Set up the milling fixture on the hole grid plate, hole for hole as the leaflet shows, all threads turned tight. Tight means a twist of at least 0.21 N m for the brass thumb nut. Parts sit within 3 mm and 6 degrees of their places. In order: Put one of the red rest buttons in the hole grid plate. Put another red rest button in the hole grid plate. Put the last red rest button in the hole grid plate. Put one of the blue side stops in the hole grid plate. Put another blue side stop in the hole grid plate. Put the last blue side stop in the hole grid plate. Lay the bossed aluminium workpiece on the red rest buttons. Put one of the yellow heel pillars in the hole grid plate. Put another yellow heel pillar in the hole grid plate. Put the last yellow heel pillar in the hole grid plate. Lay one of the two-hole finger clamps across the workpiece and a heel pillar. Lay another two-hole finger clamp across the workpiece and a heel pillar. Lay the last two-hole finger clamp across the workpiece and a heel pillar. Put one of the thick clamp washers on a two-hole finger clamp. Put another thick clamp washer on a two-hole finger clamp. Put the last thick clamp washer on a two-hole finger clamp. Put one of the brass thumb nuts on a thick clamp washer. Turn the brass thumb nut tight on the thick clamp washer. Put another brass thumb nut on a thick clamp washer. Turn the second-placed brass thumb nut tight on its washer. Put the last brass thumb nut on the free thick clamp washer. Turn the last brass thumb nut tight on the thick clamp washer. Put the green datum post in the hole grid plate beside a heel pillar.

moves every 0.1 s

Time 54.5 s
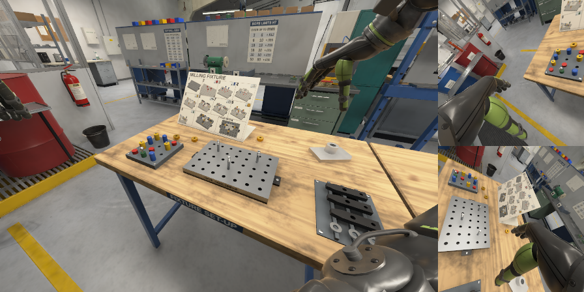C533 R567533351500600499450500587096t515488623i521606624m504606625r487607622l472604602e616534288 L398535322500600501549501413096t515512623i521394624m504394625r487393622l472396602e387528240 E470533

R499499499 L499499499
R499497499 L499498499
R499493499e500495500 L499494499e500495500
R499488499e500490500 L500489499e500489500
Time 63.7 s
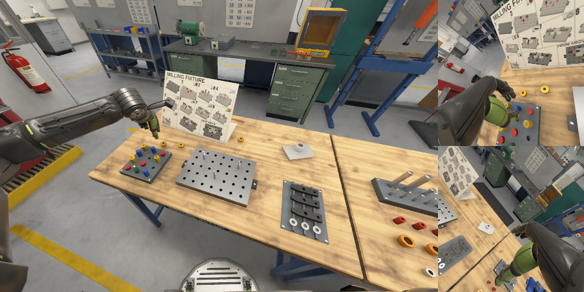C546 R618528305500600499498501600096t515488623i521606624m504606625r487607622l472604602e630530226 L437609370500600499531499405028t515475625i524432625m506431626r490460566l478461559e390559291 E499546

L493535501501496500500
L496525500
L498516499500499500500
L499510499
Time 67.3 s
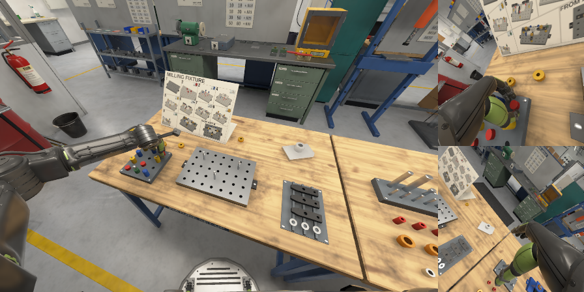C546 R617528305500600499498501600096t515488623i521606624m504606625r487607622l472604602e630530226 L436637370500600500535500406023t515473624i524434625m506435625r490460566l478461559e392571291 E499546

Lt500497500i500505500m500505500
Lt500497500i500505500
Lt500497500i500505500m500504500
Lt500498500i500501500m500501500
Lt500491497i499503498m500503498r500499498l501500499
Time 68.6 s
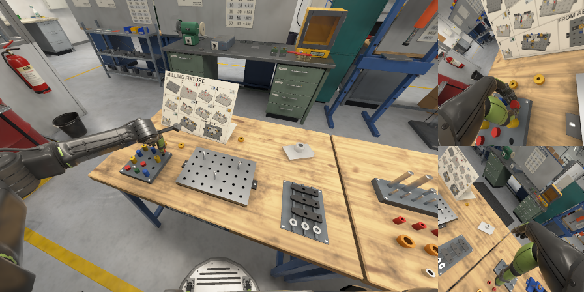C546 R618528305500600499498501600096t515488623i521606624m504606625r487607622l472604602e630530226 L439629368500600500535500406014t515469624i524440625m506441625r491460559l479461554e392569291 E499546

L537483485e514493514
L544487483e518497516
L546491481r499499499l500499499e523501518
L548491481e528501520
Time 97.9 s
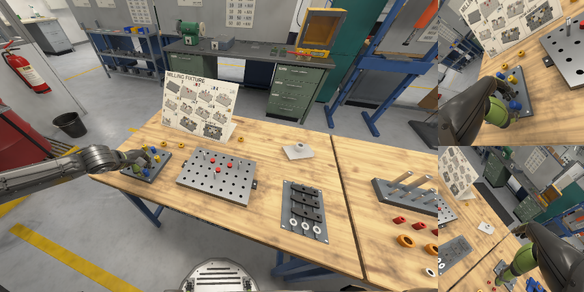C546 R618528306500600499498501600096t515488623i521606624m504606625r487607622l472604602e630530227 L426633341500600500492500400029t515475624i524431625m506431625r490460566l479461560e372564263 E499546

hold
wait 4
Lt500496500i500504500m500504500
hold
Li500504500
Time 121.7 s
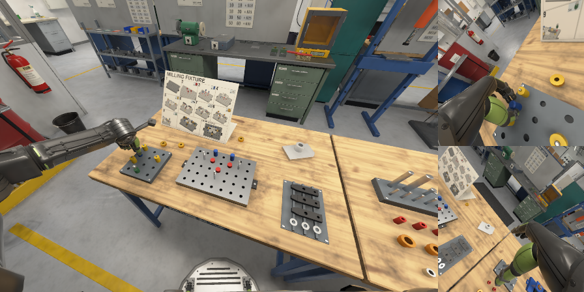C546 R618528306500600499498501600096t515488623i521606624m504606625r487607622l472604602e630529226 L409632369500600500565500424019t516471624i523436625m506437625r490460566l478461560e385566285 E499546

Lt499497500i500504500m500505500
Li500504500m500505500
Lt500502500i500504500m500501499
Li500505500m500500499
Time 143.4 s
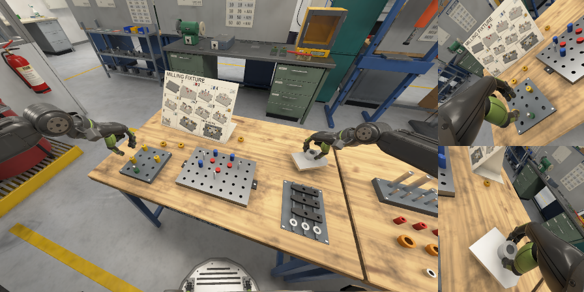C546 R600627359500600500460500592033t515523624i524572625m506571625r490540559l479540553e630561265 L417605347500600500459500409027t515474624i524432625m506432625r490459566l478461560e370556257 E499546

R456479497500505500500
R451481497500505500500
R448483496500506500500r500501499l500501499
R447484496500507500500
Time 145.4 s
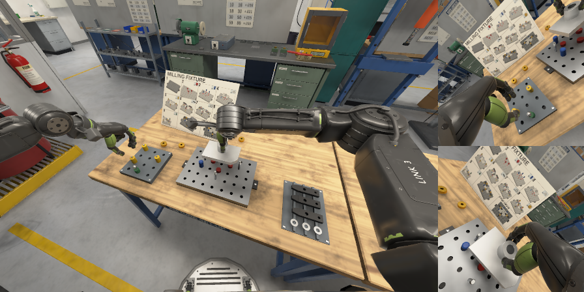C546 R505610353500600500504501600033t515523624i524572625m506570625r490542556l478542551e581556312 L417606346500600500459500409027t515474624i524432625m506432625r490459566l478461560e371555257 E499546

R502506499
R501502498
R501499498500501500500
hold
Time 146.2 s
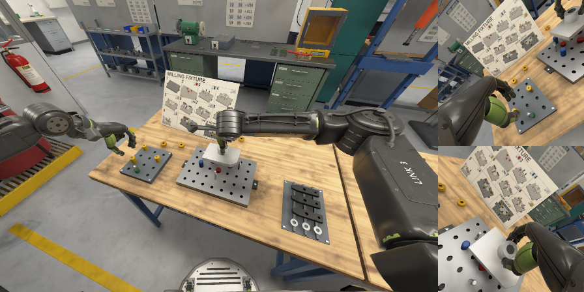C546 R505613352500600500505500600033t515523624i524572625m506570625r490542556l478542551e580557312 L417605346500600500459500409027t515474624i524432625m506432625r490459566l478461560e371555257 E499546

R502497499
hold
hold
hold
hold
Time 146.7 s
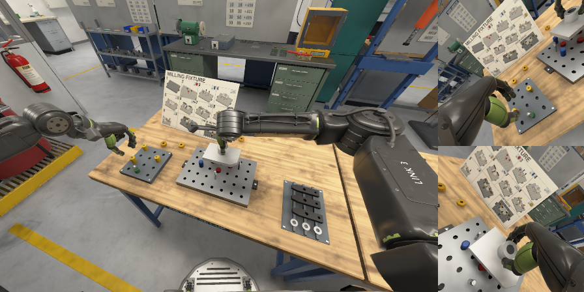C546 R505613353500600500504500600033t515523624i524572625m506570625r490542556l478542551e581557312 L417605346500600500459500409027t515474624i524432625m506432625r490459566l478461560e371555257 E499546

hold
hold
R499502497499500503500
R497506496499499505500
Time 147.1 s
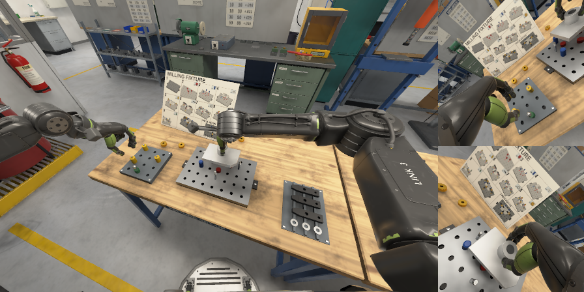C546 R505614352497600499504502600033t515523624i524571625m506570625r490542556l478542551e581558312 L417605346500600500459500409027t515474624i524432625m506432625r490459566l478461560e371555257 E499546

R498504497
hold
R501498498
hold
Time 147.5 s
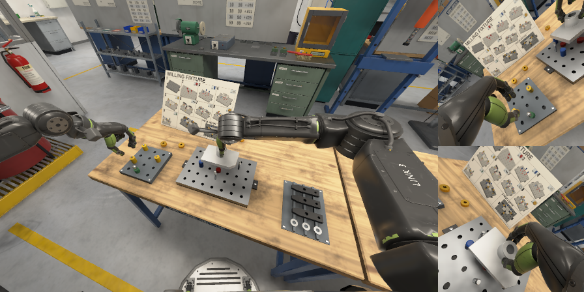C546 R504616352496600499504502600033t515523624i524572625m506570625r490542556l478542551e582559311 L417605346500600500459500409027t515474624i524432625m506432625r490459566l478461560e371555257 E499546

hold
hold
hold
hold
hold
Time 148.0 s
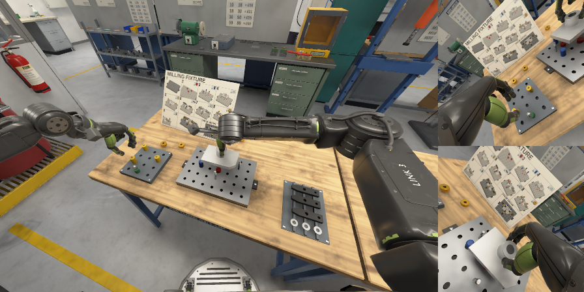C546 R504616352496600499504502600033t515523624i524572625m506570625r490542556l478542551e582560311 L417605346500600500459500409027t515474624i524432625m506432625r490459566l478461560e371555257 E499546

R501497498
R502498497499500501500
R503500497
R502501497
R501502498
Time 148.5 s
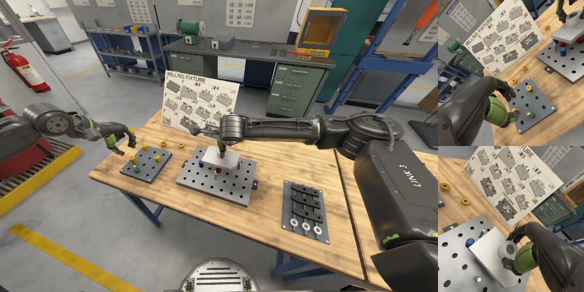C546 R505617351495600498504503600033t515523624i524572625m506570625r490542556l478542551e582560311 L417605346500600500459500409027t515474624i524432625m506432625r490459566l478461560e371555257 E499546

R500502499
R501502499
R501502499
R501502499
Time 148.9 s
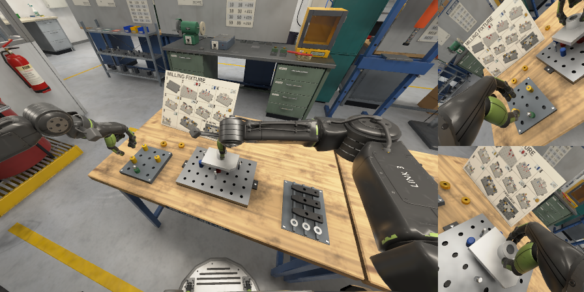C546 R505619351495600498504502600033t515523624i524572625m506570625r490542556l478542551e582562311 L417605346500600500459500409027t515474624i524432625m506432625r490459566l478461560e371555257 E499546

R501502499
R501502499
R501502499
R501502499
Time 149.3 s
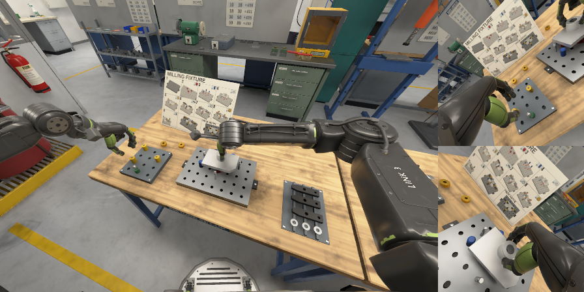C546 R505621351495600498504503600033t515523624i524572625m506570625r490542556l478542551e582563311 L417605346500600500459500409027t515474624i524432625m506432625r490459566l478461560e371555257 E499546

R501502499
R501502499
R501502498
R501502498
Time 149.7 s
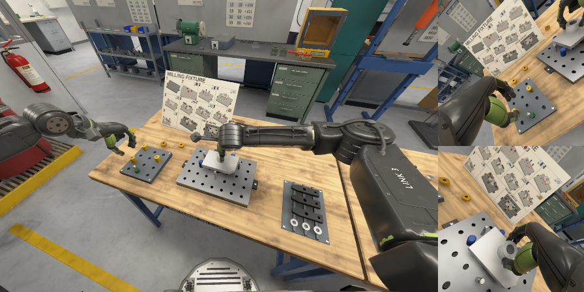C546 R505623351495600498504502600033t515523624i524572625m506570625r490542556l478542551e582564311 L417605346500600500459500409027t515474624i524432625m506432625r490459566l478461560e371555257 E499546

R501502499t502530490i497484496m500486496r500501499
R501501500
R501500500
R501499500
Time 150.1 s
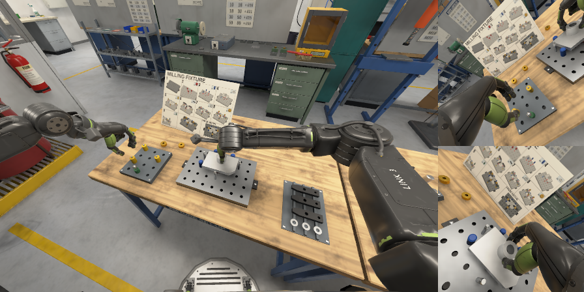C546 R504625351495600498504503600033t515523624i523572625m506571625r490543556l478542551e582565311 L417605346500600500459500409027t515474624i524432625m506432625r490459566l478461560e371555257 E499546

R501499500
R500500500
R500502499
R501501499
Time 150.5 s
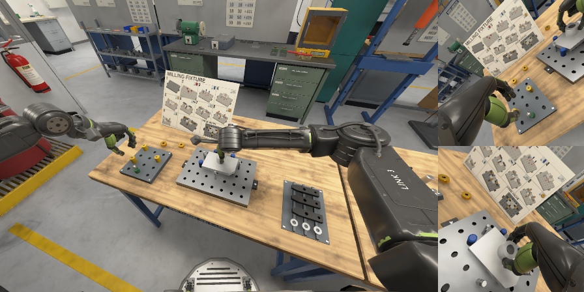C546 R504627352495600498504502600033t515523624i523572625m506571625r490543556l478542551e581566311 L417605346500600500459500409027t515474624i524432625m506432625r490459566l478461560e371555257 E499546

hold
hold
hold
hold
hold
R501497499
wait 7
R501499499t502522494i499488497m500490497
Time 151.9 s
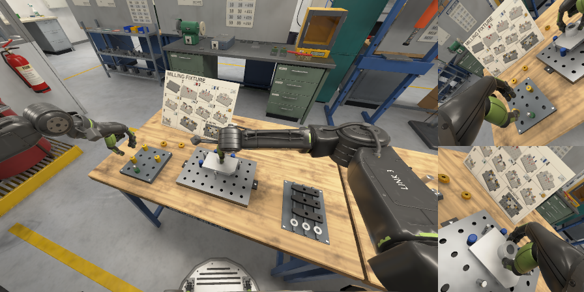C546 R504627352495600498504502600033t515523624i523572625m506571625r490543556l478542551e581566311 L417605346500600500459500409027t515474624i524432625m506432625r490459566l478461560e371555257 E499546

Rt501506499i500497499m500497499
Rt500499500i500501500m500501500
Rt500497500i499504500m500503500
Rt500495500i499505500m500505500r500500501
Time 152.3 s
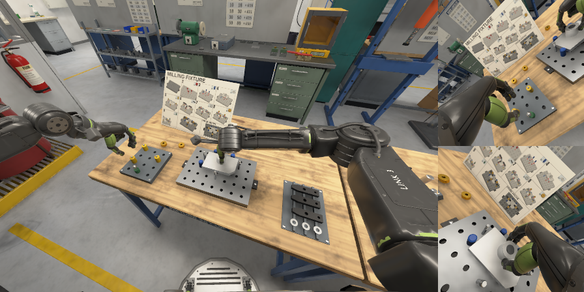C546 R504627352495600498504502600038t515520624i524574625m506572626r490543556l478542551e581566311 L417605347500600500459500409027t515474624i524432625m506432625r490459566l478461560e371555257 E499546

Rt500491500i500510500m500510500r500499502l500500503
Rt500493500i500505500m500508500r500498506l500499504
Rt500496500m500504500r500499504l501498506
Ri500499500
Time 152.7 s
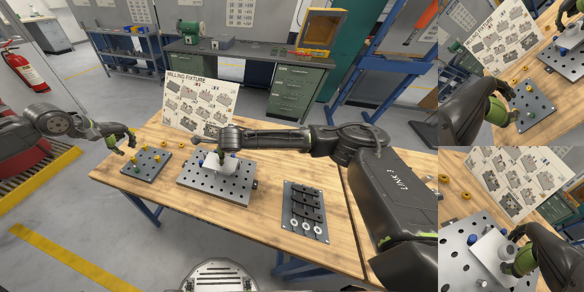C546 R504627352495600498504502600054t515512624i523581625m506581626r490541561l478540555e581566311 L417605347500600500459500409027t515474624i524432625m506432625r490459566l478461560e371555257 E499546

Rt500501500r500498503l500500502
R501497499r500498504l500500502 L503500500
R501490498501500500500 L509505505
R502483498r500500502 L516512511500499500500
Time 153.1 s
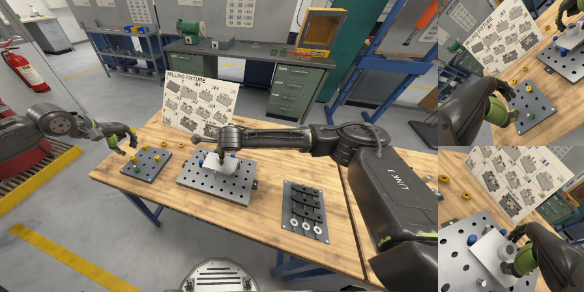C546 R504625352495600498504502600052t515513624i523580625m506581626r490539564l478540558e581566311 L419607348500600500459500409027t515474624i524432625m506432625r490459566l478461560e372555259 E499546

R506479499500498499500r500501501 L523521518500497501500
R512479499500496499500r500501501l501499501 L529528522500496501500
R524481498501495500500 L529531521500496500500
R536483498501493500500e535489485 L524531517501496500500
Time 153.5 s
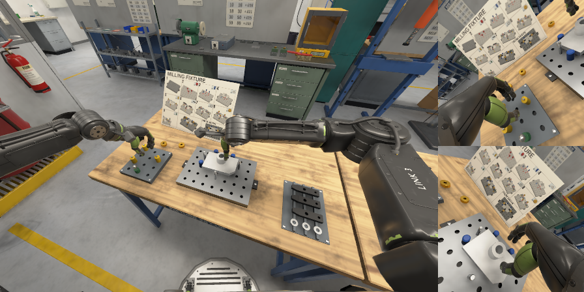C546 R510617352496600499499501600052t515513624i523580625m506581626r490540566l479539560e588561309 L430619357500600499463499407027t515474624i524432625m506432625r490459566l478461560e377558272 E499546

R545486497500492499500e542489479 L514528509501496501500
R549489496500492499500e543491474 L505524502
R550491496500492499500 L501519499
R551492497500491500500 L500515499
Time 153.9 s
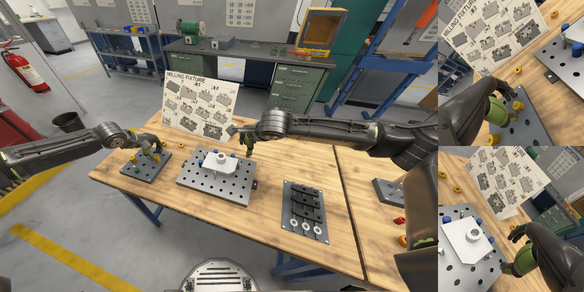C546 R530612351497600499487501599052t515513624i523580625m506581626r490540566l479539560e607557297 L433630359499600500467500406027t515474624i524432625m506432625r490459566l478461560e380562277 E499546

R551494497500490500500 L500511499
R552494497501489499500 L501507499
R552493497501489499500
R551492497500490499500e524495463 Le501502501
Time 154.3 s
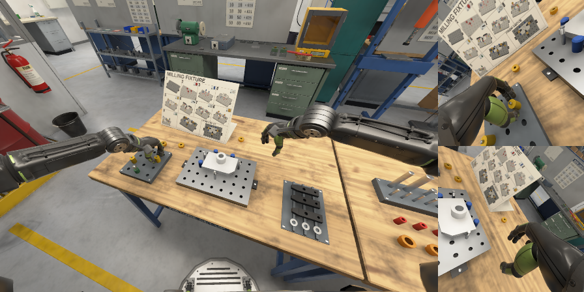C546 R553609350498600500471500596052t515513624i523580625m506581626r490540566l479539560e623557280 L433634359499600500467500406027t515474624i524432625m506432625r490459566l478461560e380564278 E499546

R550493497500491499500e519495466 L500499499e501498502
R548493498500492499500
R542495497500493499500
R533495498500495499500
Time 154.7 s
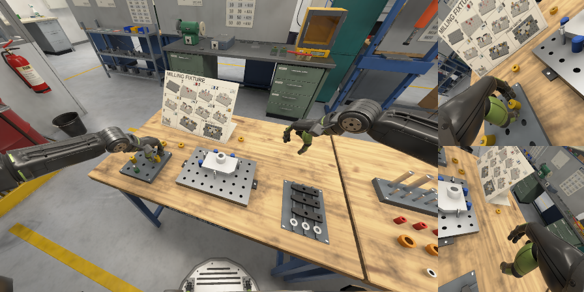C546 R573606349499600500459500591052t515513624i523580625m506581626r490540566l479539560e630556266 L433634360499600500467500406027t515474624i524432625m506432625r490459566l478461560e380563278 E499546

R523496498500497499500
R515497499
R509498499
R506498498
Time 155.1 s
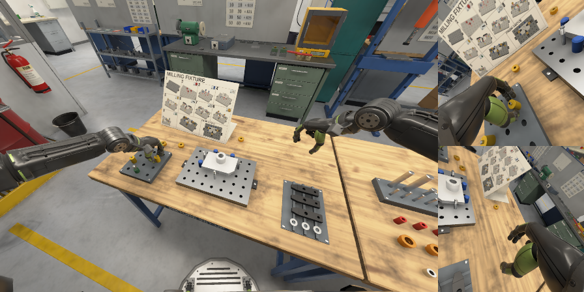C546 R581605349500600500457500590052t515513624i523580625m506581626r490540566l479539560e631556262 L433634360499600500467500406027t515474624i524432625m506432625r490459566l478461560e380563278 E499546

hold
hold
hold
R499499499500499500500
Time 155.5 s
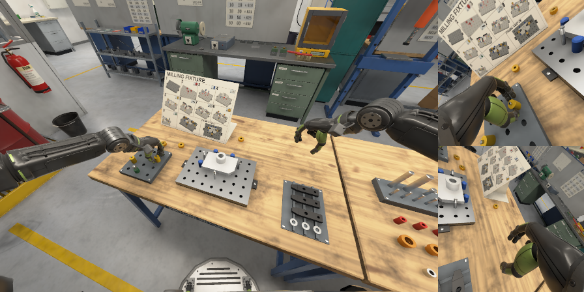C546 R582605349500600500457500590052t515513624i523580625m506581626r490540566l479539560e631556261 L433634360499600500467500406027t515474624i524432625m506432625r490459566l478461560e380563278 E499546

hold
R500499499
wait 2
Lt500495500i500504500m500504500
hold
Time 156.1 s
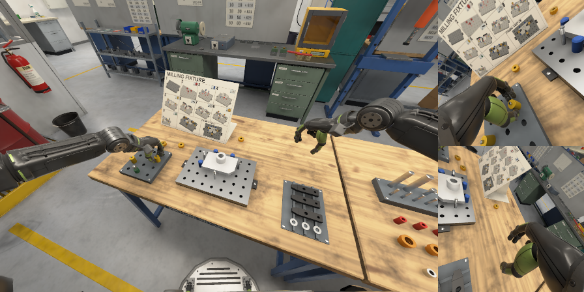C546 R582605349500600500456500590052t515513624i523580625m506581626r490540566l479539560e631556262 L433634360499600500467500406023t515472624i524434625m506434625r490459566l478461560e380563278 E499546

Li500504500m500504500
Lt500496500i500504500m500504500
Lt500496500i500504500m500504500
Lt500501500i500504500m500502500
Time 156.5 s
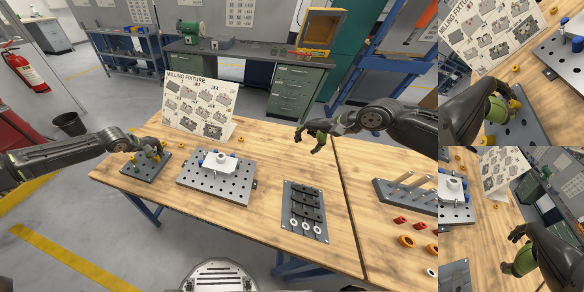C546 R582605349500600500456500590052t515513624i523580625m506581626r490540566l479539560e631556262 L433633360499600500467500406017t515469625i524438625m506437626r490459566l478461560e380563278 E499546

Lt500498500i499500500m500501500
Lt501490497i499503499m500504498r500500499l501500499
Lt502482494i498506498m499507497r500500497l501500497
Lt502482494i499507498m499508497
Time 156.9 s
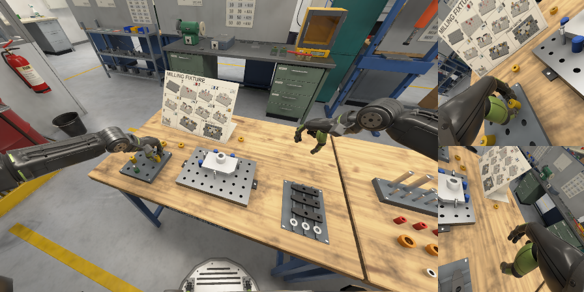C546 R582605349500600500456500590052t515513624i523580625m506581626r490540566l479539560e631556262 L433634360499600500467500406014t515467624i524438625m506438625r490460564l479461558e380563278 E499546

L500498499i499508498m500509497r500500497
L500494499t501487496i499507498m500507497r500500497l501499497
L500488499500500499500
L503482499r500500497
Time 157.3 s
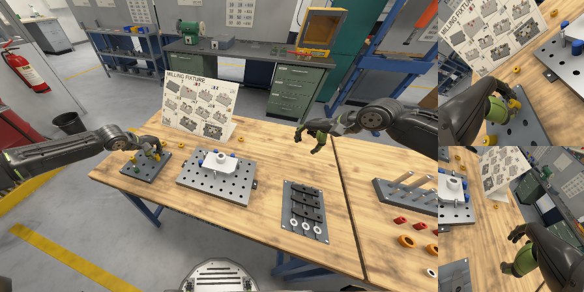C546 R582605349500600500456500590052t515513624i523580625m506581626r490540566l479539560e631556261 L433630359500600500467500406014t515467624i524438625m506438625r490460561l479460555e380562277 E499546

L509478500r500499497l500500498
L522478502t501485495i499508497m500508497l500500498
L535481503t501483495i498509497m500509497r500499497l500500498
L543485504t501481494i498510497m500510496l500499498
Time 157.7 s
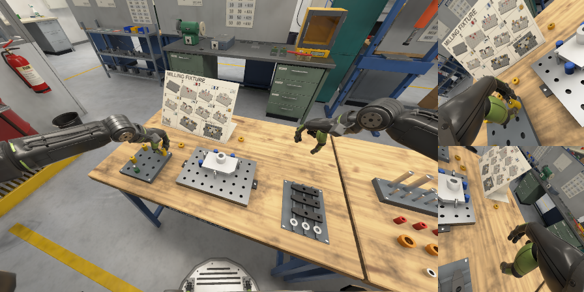C546 R582605349500600500456500590052t515513624i523580625m506581626r490540566l479539560e632556262 L445622361500600500467500406014t515467624i524438625m506438625r490459558l479460553e383560282 E499546

L547487504r500499498e523496528
L549490504e526494529
L549493503r500499499l500499499
L545497503
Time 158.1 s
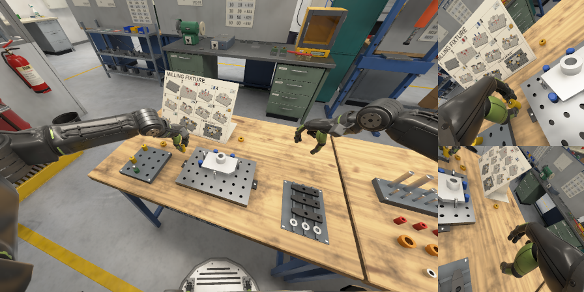C546 R582606349500600500456500590052t515513624i523580625m506581626r490540566l479539560e631556261 L466619362500600499466500406014t515467624i524438625m506438625r490458556l478459551e393559294 E499546

L540501503501500500500
L527508502
L514513500
L504514499
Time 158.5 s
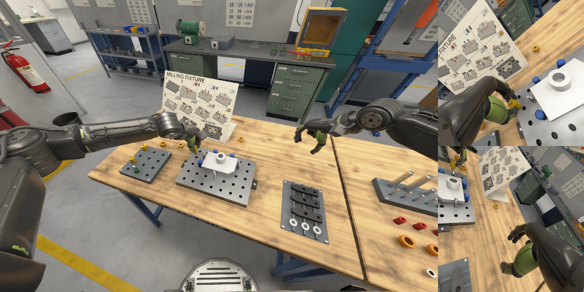C546 R582606349499600500456500590052t515513624i523580625m506581626r490540566l479539560e631556261 L477624363500600500467500406014t515467624i524438625m506438625r490458556l478458551e402562300 E499546

L500512498
L499509498
L499506499
hold
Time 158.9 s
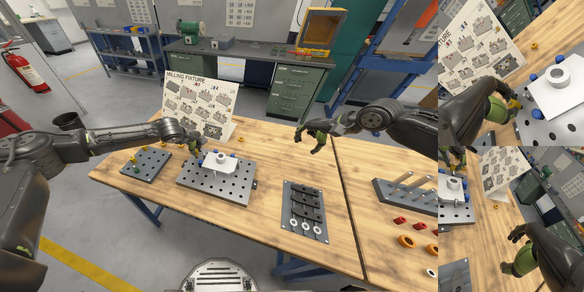C546 R582605349500600500456500590052t515513624i523580625m506581626r490540566l479539560e631556261 L477628363500600500467500406014t515467624i524439625m506438625r490458556l478458551e403565301 E499546

hold
hold
hold
hold
L498498499
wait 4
L499499499
hold
hold
hold
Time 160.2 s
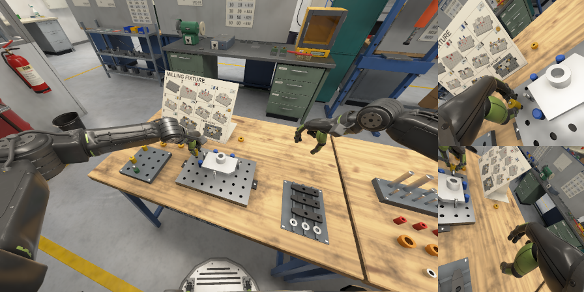C546 R582605349500600500456500590052t515513624i523580625m506581626r490540566l479539560e631556261 L477627363500600500467500406014t515467624i524439625m506438625r490458556l478458551e403565300 E499546

L499500499501500499500
L500502499
L499502498
L499502498
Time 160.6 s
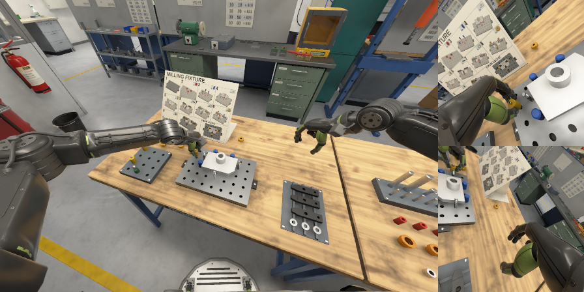C546 R582605349500600500456500590052t515513624i523580625m506581626r490540566l479539560e631556261 L477628363501600501467501406014t515467624i524439625m506438625r490458556l478458551e403565300 E499546

L499502499e503499502
L499501499e501498501
L499500499
L499502499
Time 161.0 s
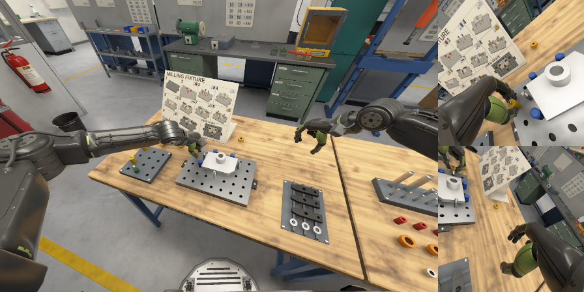C546 R582605349500600500456500590052t515513624i523580625m506581626r490540566l479539560e631556261 L477630363501600501467501406014t515467624i524439625m506438625r490458556l478458551e403565300 E499546

L499501499
L499502499
L499503499
L500504499
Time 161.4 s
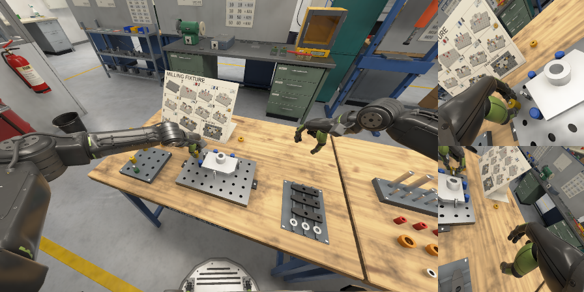C546 R582605349500600500456500590052t515513624i523580625m506581626r490540566l479539560e631556261 L477631363501600501467501406014t515467624i524439625m506438625r490458556l478458551e403566300 E499546

L499504499
L499503499
hold
hold
hold
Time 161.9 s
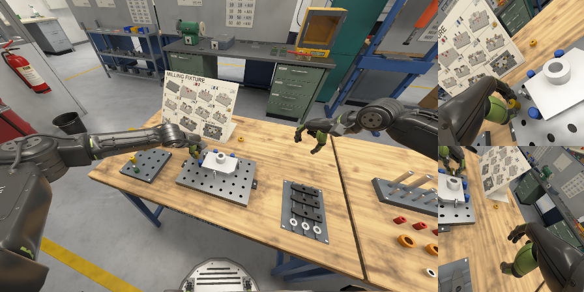C546 R582605349500600500456500590052t515513624i523580625m506581626r490540566l479539560e631556262 L477632364501600501467501406014t515467624i524439625m506438625r490458556l478458551e403567301 E499546

L499501499t500491497i499505498m500505498
Lt500499500i500499500m500500501
Lt500502500i500498500m500498500
Lt500504500i500496500m500495500
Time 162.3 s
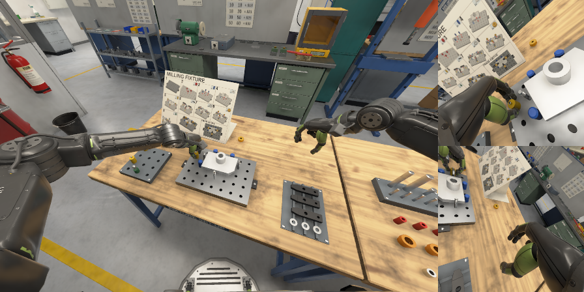C546 R582605349500600500456500590052t515513624i523580625m506581626r490540566l479539560e631556262 L477633364501600501467501406018t514470625i524437625m506437626r490458556l478458551e403567301 E499546

Lt500507499i500493500m500493499r500501502l500501501
Lr500503503l501503503
Lt501504500m500497500r500501506l501502505
Lt501501500i500499500r500501504
